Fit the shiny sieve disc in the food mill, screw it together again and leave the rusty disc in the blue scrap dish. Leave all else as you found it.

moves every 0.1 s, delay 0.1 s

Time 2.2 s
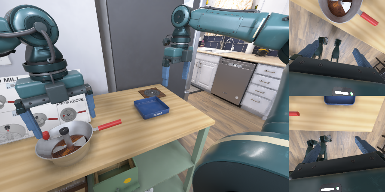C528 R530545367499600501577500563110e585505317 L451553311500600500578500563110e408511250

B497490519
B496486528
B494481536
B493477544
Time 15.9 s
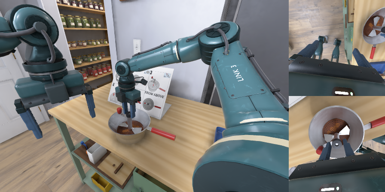C528 R481585365500600499571499430038e546508336 L451553311500600500578500562110e409510250

R500500500500502500500
hold
R500500500500499500483
R500500500500497500500
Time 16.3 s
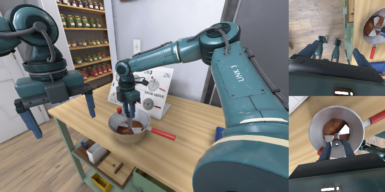C528 R481585365500600499568500426038e546508336 L451553311500600500578500562110e408511250

R500500500500494500500
R500500500500485500500
R500500500500474500500
R500500500499461500500e505510505
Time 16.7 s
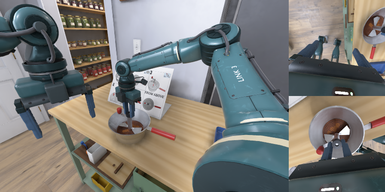C528 R481585366500600500578500438029e547508336 L451553311500600500578500562110e408511250

R500500500499451500490
R500500500499447501500
R500500499499446501500
R500500499499446501500
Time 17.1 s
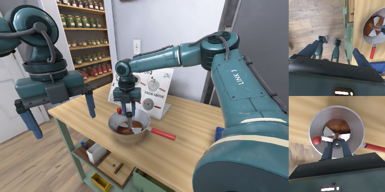C528 R481585366500600500600500504029e548512338 L451553311500600500578500562110e408511250

R500500499499446501500
R500500500499446501500
R500500500499446501500
R500500500499446501500
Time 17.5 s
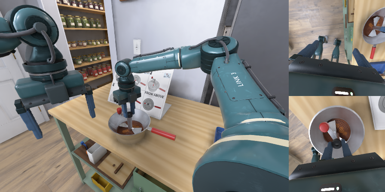C528 R481585366501600500568500573029e549515339 L451553311500600500578500562110e408511250

R500500500499446501500
R501500500499445501500e501501500
R501500500499446501500
R500500500499446500500
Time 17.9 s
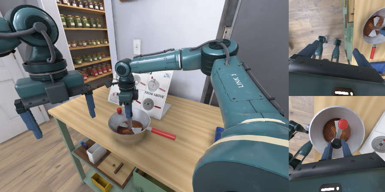C528 R481585365500600500496500600029e550517340 L451553311500600500578500563110e408511250

R500500500499446500500
R500500501498445500500e499499500
R500500501498446500500
R500500501499447500500
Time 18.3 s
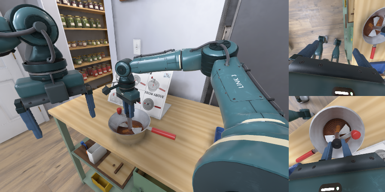C528 R481585366500600500426500567029e550518340 L451553311500600500578500562110e408511250

R500500500499446500500e499498499
R500500500499446500500
R500500500499446500500
R499500500499445500500e499500500
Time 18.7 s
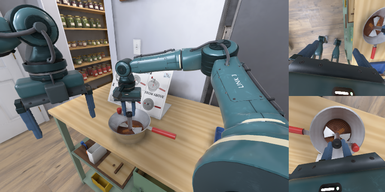C528 R482585366500600500400500495029e550517340 L451553311500600500578500562110e408511250

R499500500499446501500
R499500500499446501500
R499500500499449501500
R499500500499467501500
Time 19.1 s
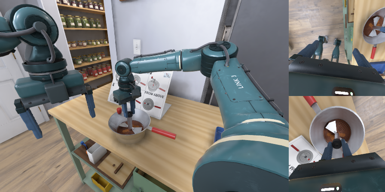C528 R482584366501600500433501426029e550518340 L451553311500600500578500562110e408511250

hold
hold
hold
R499500500499502501510
R499500500499506501509
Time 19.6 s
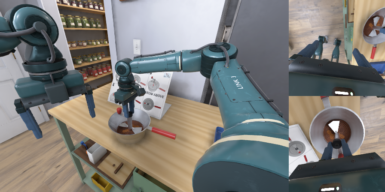C528 R482584366501600500448501414029e551519340 L451553311500600500578500562110e408511250

R499501500500516500500
R500501500500527500500
R500500499500539500500
R500499500500548500500
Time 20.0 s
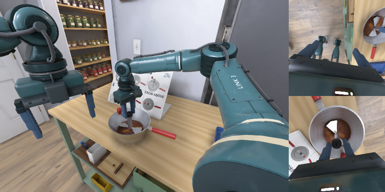C528 R481585366500600500431500428038e550518340 L451553311500600500578500562110e408511250

R500500500500552500500
R500500500500554499500
R500500500500554499500
R500500500500555499500
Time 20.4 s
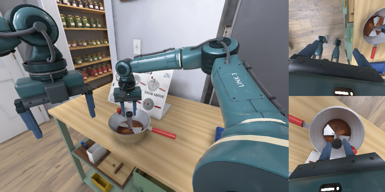C528 R481585365500600499400500493038e550515339 L451553311500600500578500562110e408511250

R501500500501554499500
R500500500501554500500
R500500500500554500500
R500500500500555499500
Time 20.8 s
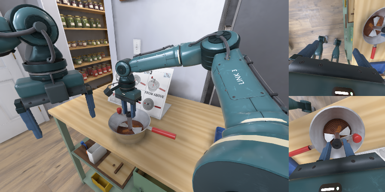C528 R481585366500600500425500566038e548512338 L451553311500600500578500562110e408511250

R500500500500554499500
R500500500500554499500
R500500500500554499500e499498499
R500500500500553500500
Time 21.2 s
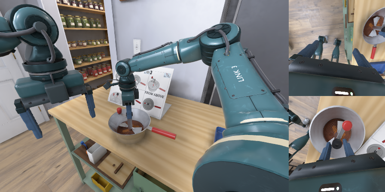C528 R481585365500600499495501600038e546508336 L451553311500600500578500562110e408511250

R501501500500554500500e502501500
R500499500500554499500
R500500500500555499500e501502501
R500500500500554499500
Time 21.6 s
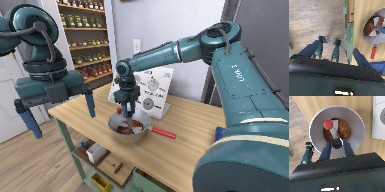C528 R481585365500600499567501574038e546507335 L451553311500600500578500562110e408511250

R500501500500553499500e501502501
R500500500501554499500e501501500
R500500500500555500500e502502501
R500499500500554500500e501500500
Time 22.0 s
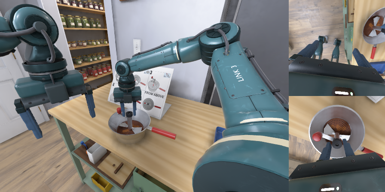C528 R481585365500600499600500504038e546508336 L451553311500600500578500562110e408511250

R500500500500555499500e499499500
R500500500500550499500e500501501
R500500500500532500500
R500500500500512500500
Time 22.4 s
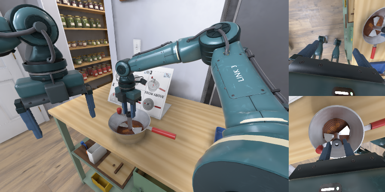C528 R481585365500600499574500433038e546508336 L451553311500600500578500562110e409511250

R500500500
hold
R500500500500499500483
R500500500500498500500
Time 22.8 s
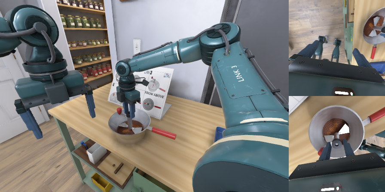C528 R481585365500600499567500426038e547508336 L451553311500600500578500562110e408511250

R500500500500494500500
R500500500500485500500
R500500500501474500500
R500500500500461500500
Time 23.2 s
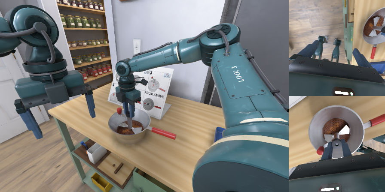C528 R481585365500600499578500437028e547509336 L451553311500600500578500562110e408511250

R500500500500451500490
R500500500500447501500
R500500500500446501500
R500500500500446500500
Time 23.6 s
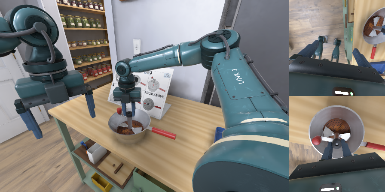C528 R481585365500600500600500502028e548511337 L451553311500600500578500562110e408511250

R500500500499446500500
R500500500499446501500
R499500500499446500500e504511504
R499500500499446500500
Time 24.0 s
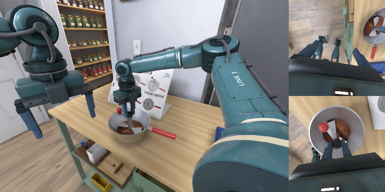C528 R482585366500600501569499572028e550514339 L451553311500600500578500562110e408511250

R499500500499445501500
R499500500499445501500e501501500
R500500500499445500500
R499500500499445500500
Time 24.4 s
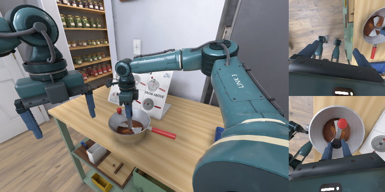C528 R481585366500600501497499600028e550517340 L451553311500600500578500563110e408511250

R499500500499446500500e499502501
R500500500498446500500e498496499
R500500500498446500500
R500500500499445499500
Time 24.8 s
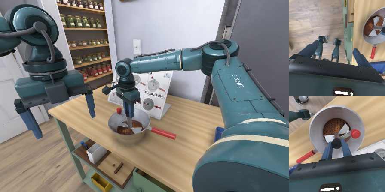C528 R481585366500600501427499568028e551517340 L451553311500600500578500562110e408511250

R500500500499446499500e499501500
R500500500499446500500e498497499
R500500500499446499500
R500500499500445499500
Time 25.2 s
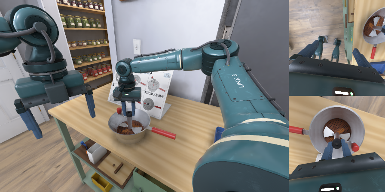C528 R481585366500600501400500495028e551517340 L451553311500600500578500562110e408511250

R500500500499446500500e499500500
R500500500499446500500
R500500500500449500500
R500500500500468500500
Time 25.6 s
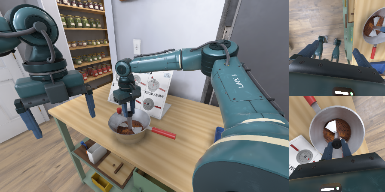C528 R481584366500600500433500426028e550517340 L451553311500600500578500562110e408511250

R500500500500488500500
hold
hold
R500500500500502500510
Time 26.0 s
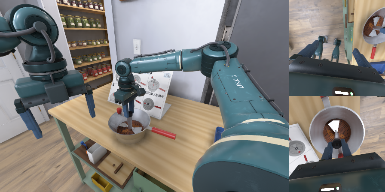C528 R481584366500600501448501414028e551518340 L451553311500600500578500562110e408511250

R500500500500506500500
R500500500500516500500
R500500500500526500500
R500500500500539500500
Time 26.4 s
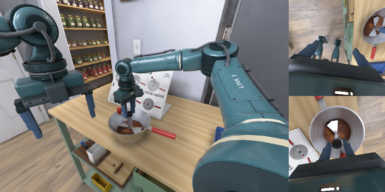C528 R481584366500600500435500424038e551518340 L451553311500600500578500562110e408511250

R500500500500548500500
R500500500500553500500
R500500500500554499500
R500500500500554499500
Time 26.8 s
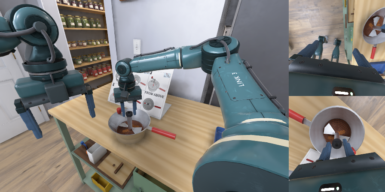C528 R481585366500600500401500484038e550515339 L451553311500600500578500562110e408511250

R500500500500554500500
R500500500501555500500
R500500500501554499500
R500500500500554499500
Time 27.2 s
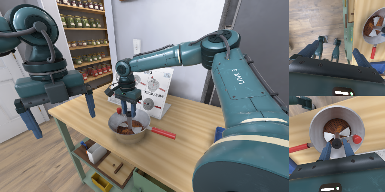C528 R481584366500600500420500560038e548512337 L451553311500600500578500562110e408511250

R500499500500554500500
R501500500500555500500
R500500500500554499500e498497499
R500500500500554499500
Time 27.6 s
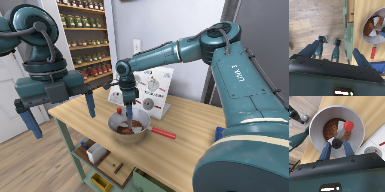C528 R481584366500600500486500599038e547508336 L451553311500600500578500562110e408511250

R500500500500554499500e501502501
R500500500501554499500
R501501500501554499500e501502500
R500499500501554500500
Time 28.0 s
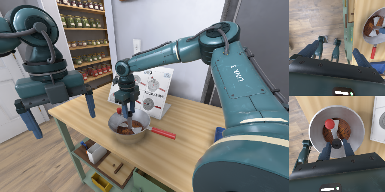C528 R481585366501600500561500579038e546508336 L451553311500600500578500562110e408511250

R500500500500555500500e501500500
R500500500500554500500e501501501
R500501500500555500500e501501501
R500500500500554499500e501502501
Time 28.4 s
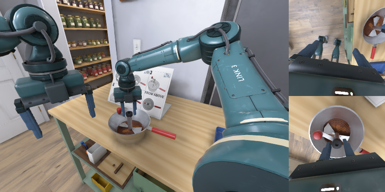C528 R481584366500600500599500512038e546507336 L451553311500600500578500562110e408510250

R500499500501554499500
R500500500501555499500e501501500
R500500500501551500500
R500501500500532500500
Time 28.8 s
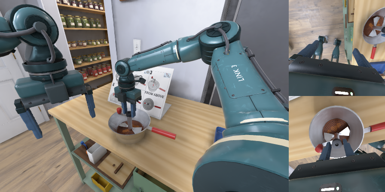C528 R481584366500600500578500438038e546507336 L451553311500600500578500563110e408511250

hold
hold
hold
R500500500500498500483
R500500500500494500500
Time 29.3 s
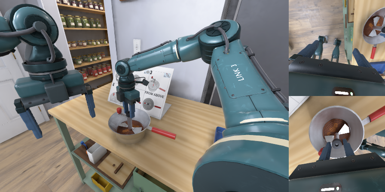C528 R481584365500600500565500424038e546507335 L451553311500600500578500562110e408510250

R500500500500484500500
R500500500500473501500
R500500500500461501500
R500500500500452500500
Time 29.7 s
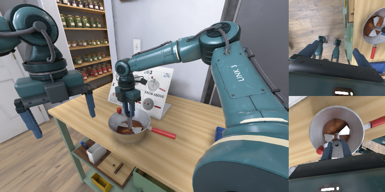C528 R481584366500600500580500440029e546508336 L451553311500600500578500562110e408510250

R500500500500447500490
R500500500499445501500
R500500500499446501500
R500500500499446501500
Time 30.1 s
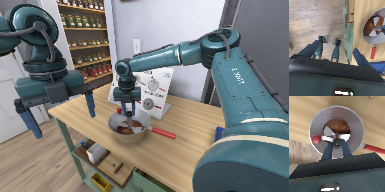C528 R481584366500600500599500510029e548511337 L451553311500600500578500562110e409510250

R500500500500445501500
R500500500499446501500
R500500500499445501500e504511504
R500500500499445501500
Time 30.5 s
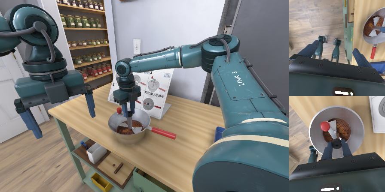C528 R481584366500600500563500578029e550515339 L451553311500600500578500562110e408510250

R500500500499446501500
R500500500499446500500e500500500
R500500500499446500500
R500500500499445500500
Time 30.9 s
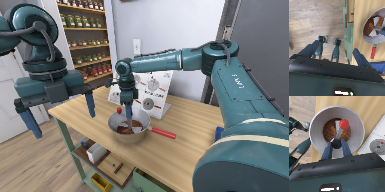C528 R481584366500600501489499599029e551517340 L451553311500600500578500562110e408510250

R500500500499445500500e500499500
R500500500499445500500
R500500500499446500500
R500500500499446500500e500501500
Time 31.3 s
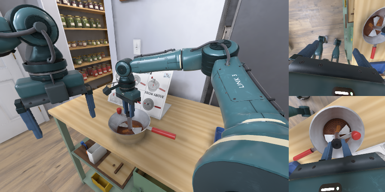C528 R481585366500600501421499561029e551517340 L451553311500600500578500562110e408511250

R500500500499447500500e498495498
R500500500499445500500
R500500500500444500500
R500500500500445500500
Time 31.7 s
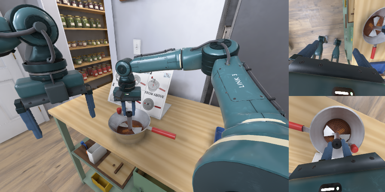C528 R481584366500600500401500486029e551517340 L451553311500600500578500562110e408511250

R500500500499446500500
R500500500499450500500
R500500500500467500500
hold
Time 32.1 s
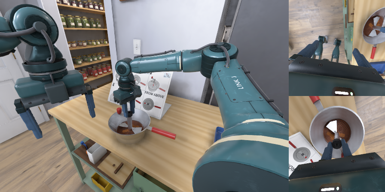C528 R481584366500600500439500421029e551519340 L451553311500600500578500562110e408511250

hold
hold
R500500500500502500510
R500500500500506500509
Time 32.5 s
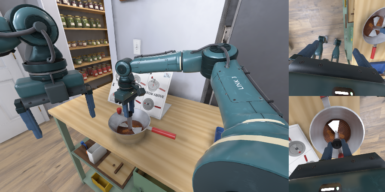C528 R481584366500600500448500415029e551519340 L451553311500600500578500562110e408511250

R499500500500515500500
R499500500500526500500
R500500500500539500500
R501499500500549500500
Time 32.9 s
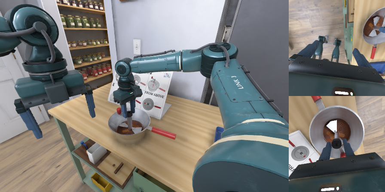C528 R481584366500600500431500428038e551519340 L451553311500600500578500562110e408511250

R500499500500553500500
R500500500500555500500e499497499
R500500500500554499500
R500500500500555499500
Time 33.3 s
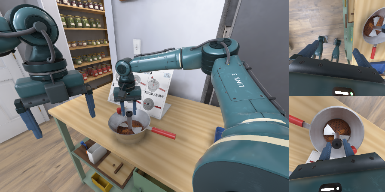C528 R481584366499600500400499494038e550516339 L451553311500600500578500562110e408511250

R500500500500555500500
R500500500500555500500
R501500500500555499500
R500500500500555499500
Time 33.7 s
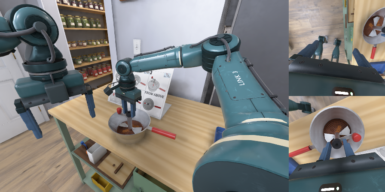C528 R481584366499600500426500567038e549513338 L451553311500600500578500562110e408511250

R500500500500554499500
R500500500500555499500
R500499500500555500500
R500500500500555500500
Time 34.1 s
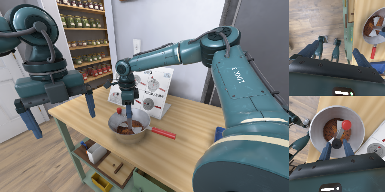C528 R481584366500600499497501600038e547509336 L451553311500600500578500562110e408511250

R500500500500554499500e499498499
R500500500500554499500
R500500500500554499500e502503501
R500500500500554499500
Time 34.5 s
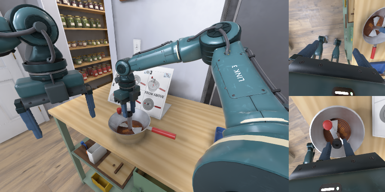C528 R481584366499600499570501571038e546507335 L451553311500600500578500562110e408511250

R501501500500555499500e501501500
R500500500501555499500e501499500
R500500500500554500500e502502501
R500500500500554500500e501500500
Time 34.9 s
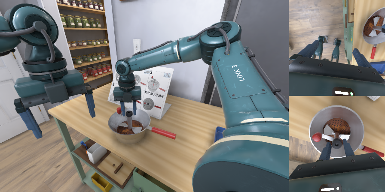C528 R481584365500600500600500500038e546508336 L451553311500600500578500562110e408510250

R500500500500555499500e499499499
R500499500500551499500e500500500
R500500500500533500500
hold
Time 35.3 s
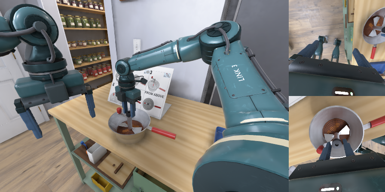C528 R481584365500600499571500430038e546507336 L451553311500600500578500562110e409511250

hold
hold
R500500500501498500483
R500500500501494499500
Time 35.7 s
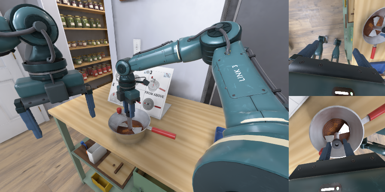C528 R481584365499600499563500422038e547508336 L451553311500600500578500562110e408510250

R500500500500484499500
R500500500500474500500
R500500500499461500500
R500500500499451500500
